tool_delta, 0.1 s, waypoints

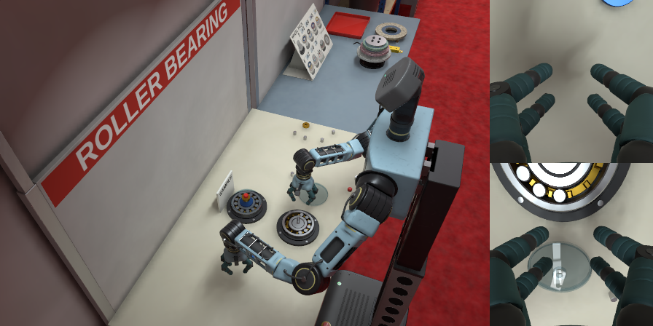R 163 1410 1136, 0 100 -1, -93 0 37, 43, tips 19 -30 130, 19 30 131, -19 29 130, -19 -29 131. L -103 1416 823, 0 100 0, 100 0 10, 37, tips 18 27 131, 19 -27 131, -19 -26 131, -19 26 131. Base. Camera 1499, -4 72 69, 100 5 0

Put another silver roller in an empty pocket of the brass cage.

R408547513500499494501t500500500i500500500m500500500r500499500 L500500500500501500501i500500500m500500500r500500500 B500500500
